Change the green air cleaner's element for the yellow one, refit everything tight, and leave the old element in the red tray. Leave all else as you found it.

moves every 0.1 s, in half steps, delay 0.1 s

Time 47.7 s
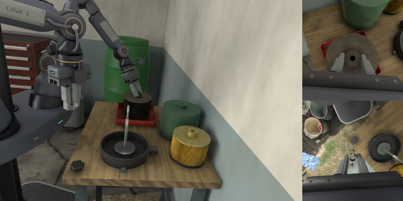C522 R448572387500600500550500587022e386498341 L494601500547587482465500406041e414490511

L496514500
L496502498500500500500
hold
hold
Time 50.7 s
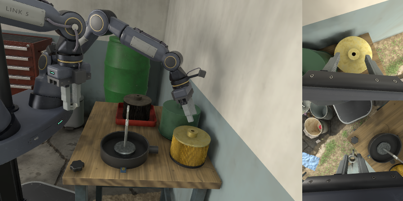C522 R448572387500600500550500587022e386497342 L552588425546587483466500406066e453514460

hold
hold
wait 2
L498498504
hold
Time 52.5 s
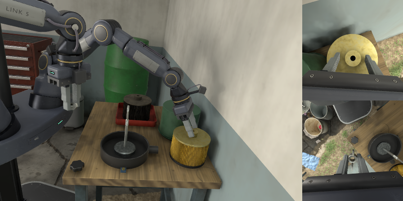C522 R448572387500600500550500587022e386497342 L554604424547587483466501406066e458521458

L497498501
L497498501500500500460
L499498502500500500460
L499498502500500500460
hold
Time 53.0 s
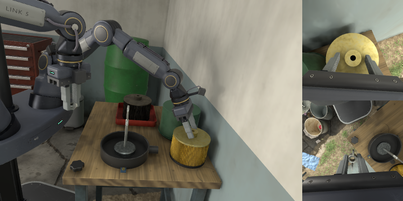C522 R448572387500600500550500587022e386497342 L554604424547587483465501406066e458522458

L497498501500500500460
L497498501500500500460
L499498502500500500490
L499498502500500500490
L499498502500500500490
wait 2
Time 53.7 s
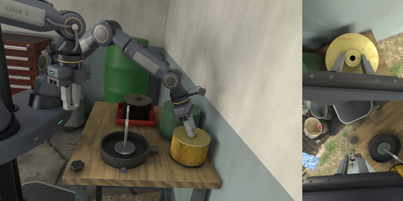C522 R448572387500600500550500587022e386497342 L554605424547587483465501406042e458522458

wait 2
L496482500
L491462500
L474430499498504499500e470458504
L453410497498506499500e455440508
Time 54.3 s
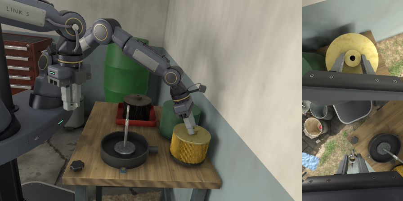C522 R448572387500600500550500587022e386497342 L553600424547587483465501406042e457520458

L436398496499506497500
L430404495501506498500
L427406496500508500500
L427408496500508500500
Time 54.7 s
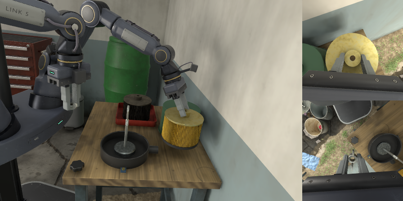C522 R448572387500600500550500587022e386498342 L540581423546587481461501408042e445506461

L425404495500508500500
L426406493500508500500
L427406496498508499500
L425408495498508499500
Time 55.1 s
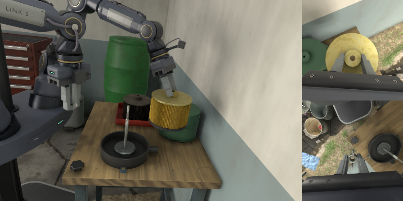C522 R448572387500600500550500587022e386498342 L525562422545587479455501411042e432495467

L419416495500508500500
L409428492500508500500
L399452495500510500500
L397476496498512499500
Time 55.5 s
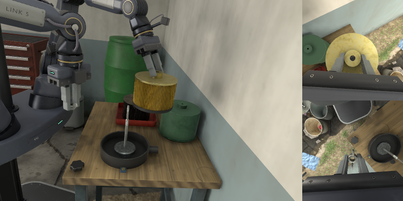C522 R448572387500600500550500587022e386498342 L508547421543587476450501413042e418488475

L402508494500510500500
L419534495500508500500
L447562496500506500500
L474580499
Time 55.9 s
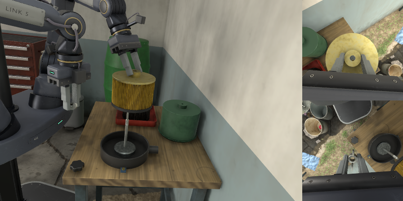C522 R448572387500600500550500587022e386498342 L490551419542587473444501417042e408485485

L490598502
L497596503e517504462
L497578503
L497548501
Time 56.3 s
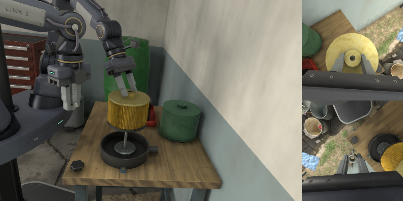C522 R448572387500600500550500587022e386498341 L488571419542587472444500417042e410485482

L497520503
hold
hold
hold
L500510500
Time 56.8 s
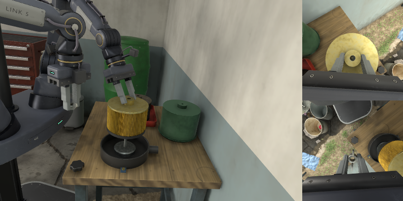C522 R448572387500600500550500587022e386498341 L488576419541587472444501417042e411485479

L500526500
L499540502
L497548501
L497562503
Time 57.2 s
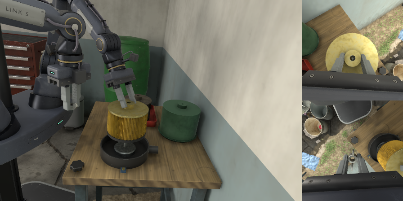C522 R448572387500600500550500587022e386498342 L489581419542587472444501417042e413486476

L497574503
L497564503
L497548501
L497534501
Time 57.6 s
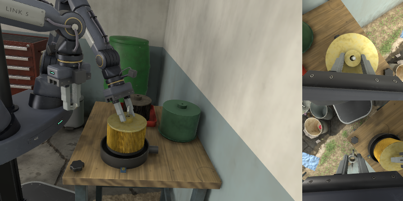C522 R448572387500600500550500587022e386498341 L489595419542587472444501417042e419489469

L497528503
L497514503
hold
hold
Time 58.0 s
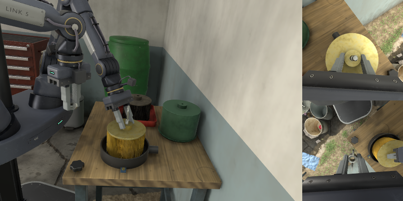C522 R448572387500600500550500587022e386498342 L488602419542587472444501417042e423491465

L499500502500500500528
hold
hold
hold
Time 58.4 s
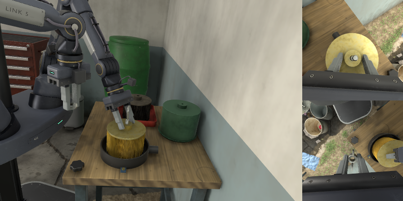C522 R448572387500600500550500587022e386498341 L488602419542587472444501417059e423491465

hold
hold
L497490501
L497476501
L499448502
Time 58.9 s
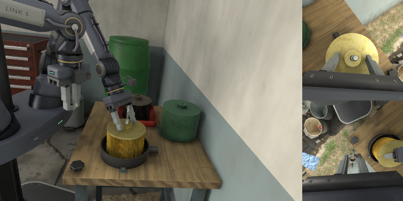C522 R448572387500600500550500587022e386498341 L488601419541587473444501417070e423491466

L500418500
L499404502
L499404502
L512416512500496500500
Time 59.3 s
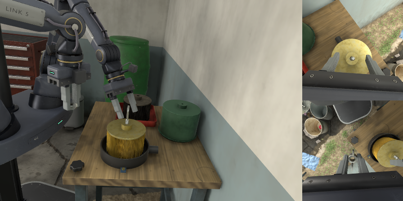C522 R448572387500600500550500587022e386498341 L489587419542587472444501417070e416487473

L528436526500492500500
R506498507 L547460543500488500500
R518498519 L563480559500484500500
R541498536 L575498568500482500500
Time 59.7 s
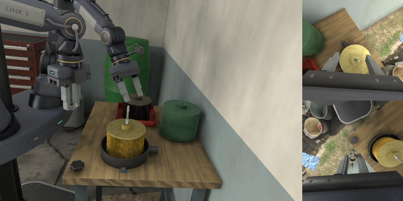C522 R448572387500600500550500587022e387498341 L494573424543587474448500415070e413486480

R565496555 L582508572500480500500
R581496569 L583512574500480500500
R585496575 L583514574500478500500
R587496576 L582514576501478498500
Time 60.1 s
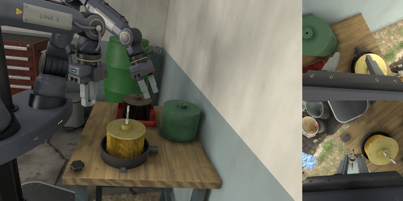C522 R461571397499600500550500587022e405504343 L511574438545587480460500408070e421488480

R587496576 L581514573501478498500
R584496572 L582514576501480498500
R574496564 L585516575500480500500
R554504546 L581514573501480498500
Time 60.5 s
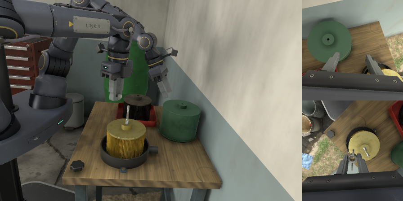C522 R479571413499600500550501587022e426511356 L529577454548587488475501403070e431493479

R532518527 L578514570501478498500
R515530511 L564510557499482497500
R503536503e515520496 L546508540498488499500
R498534499 L524502524500494500500
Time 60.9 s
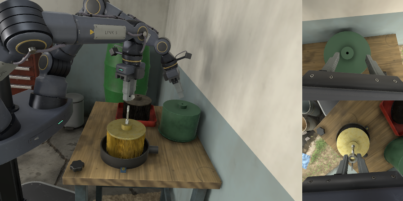C522 R487574420499600500550500587022e433516364 L545581468549587495489500401070e443500479

R496530498
R496520498
hold
R498500499 L498498499
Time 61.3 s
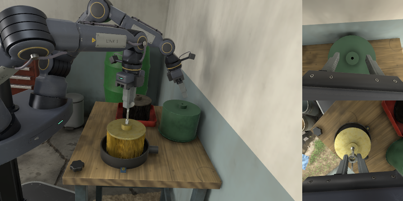C522 R487581420500600500550500587022e435518362 L549581471549587496492500400070e446502479

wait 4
L496498498
hold
hold
hold
R498510499 L498512499501498498500
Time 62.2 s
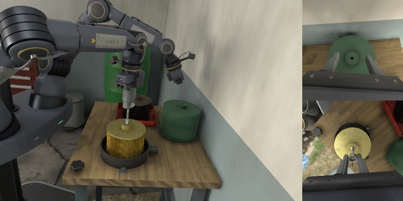C522 R488581420500600500550500587022e435518362 L548581471549587496492500400070e446502479

R498526499 L498530499
R498546499 L496550498e518516488
R497554501 L498560499498500499500e522520490
R497550501 L498556499
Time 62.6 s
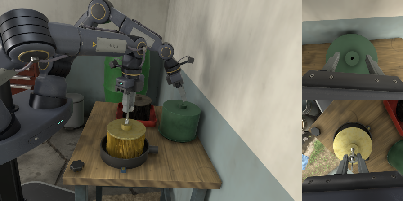C522 R488586420500600500550500587022e436520362 L548587471550586497492501400070e447504478

R498538499 L498538499500500500460
R496528498 L496516498500500500460
R496522498501508498500 L496504500500500500460
R498512499500546500500
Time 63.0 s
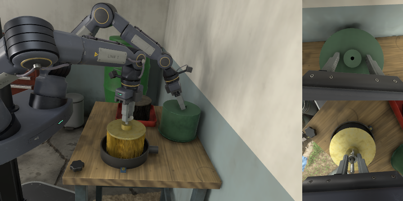C522 R488595420500600500550500587022e438523361 L549596471550586496492500400070e450506477

R498504499500588500500e497488512 L498498499500500500460
R497500501498608499500 L498498499500500500460
R498500499498614499500 L498498499500500500490
R498500499500616500500 L498498499500500500490
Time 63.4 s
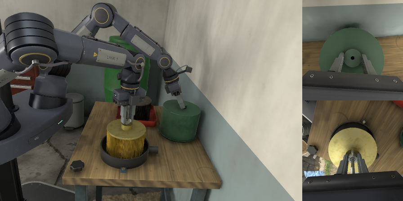C522 R488597420500600500586500551022e437520363 L548596471550587496492500400045e450506477

R498500499500610500500e493486515 L498498499500500500490
R498500499500570500500
hold
hold
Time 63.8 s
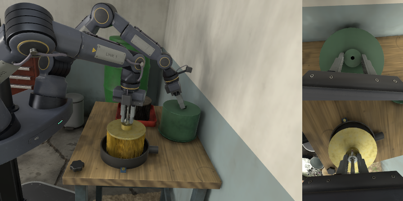C522 R488597420500600500599500483022e435517366 L548596471550587496492500400045e450506477

R496498498500500500500
hold
hold
R496500498500500500536
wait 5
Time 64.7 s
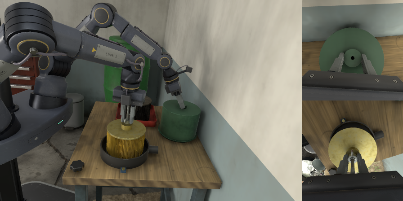C522 R488597420500600500598500481023e435517366 L548596471550587496492500400045e450506477

R498498499
hold
hold
hold
R509498510500498500500
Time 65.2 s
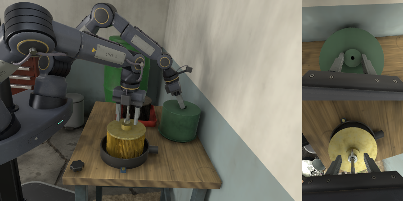C522 R488597420500600500598500481058e435517366 L548596471550587496492500400045e450506477

R526500525500492500500
R538500532500488500500
R540500524500486500500
R538498513500486500500
